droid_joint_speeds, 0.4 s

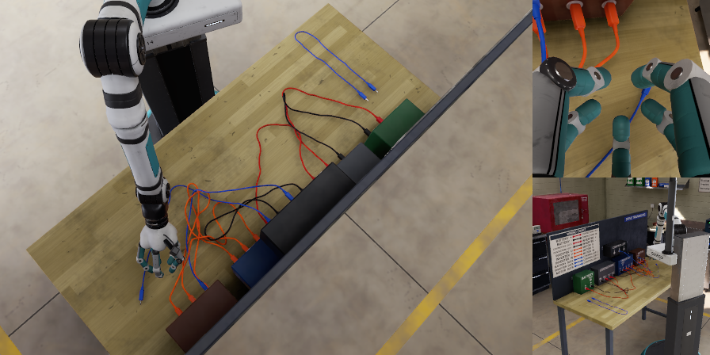R joints 20 62 100 2 -25 107, 684 -229 125, 64 -25 -73, -56 -80 -22, 41, tips 0 -29 147, 27 -9 146, 16 23 147, -17 23 147, -27 -9 146. Torso joints 932. Base. Camera 894 -44 1351, -27 15 -95, 37 93 4

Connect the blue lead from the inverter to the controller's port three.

[0.13, 0.44, -0.63, 0.39, 0.20, -0.22, 0.74, 0.000, 0.000, 0.000, 0.000, 0.000, 0.000, 0.000, 0.000, 0.000, 0.000, 0.000, 0.000, 0.000, 0.000, 0.000, 0.000, 0.000, 0.000, 0.000]
